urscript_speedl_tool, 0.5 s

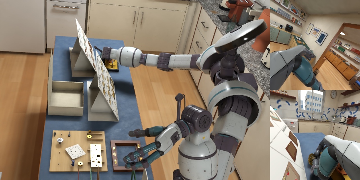R -61 1378 2283, -35 87 35, 43 -18 89, 6, tips 24 39 133, 27 77 135, 9 54 93. L 107 787 776, -90 44 3, 9 11 99, 119, tips 21 14 152, 30 -130 154, 6 -130 154. Base. Camera 1396, 9 58 81, 99 -15 0

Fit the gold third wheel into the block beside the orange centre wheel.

speedl(in_tool([0.002, -0.001, 0.003, 0.00, 0.00, 0.00]), a=5) # right
rq_move(255) # right
set_thumb([0.000, 0.002, -0.001]) # right
set_index([0.000, -0.009, 0.000]) # right
set_middle([0.000, 0.000, 0.000]) # right
speedl(in_tool([0.000, 0.000, 0.000, 0.00, 0.00, 0.00]), a=5) # left
rq_move(0) # left
set_thumb([0.000, 0.000, 0.000]) # left
set_index([0.000, 0.000, 0.000]) # left
set_middle([0.000, 0.000, 0.000]) # left
set_base([0.000, 0.000, 0.000])
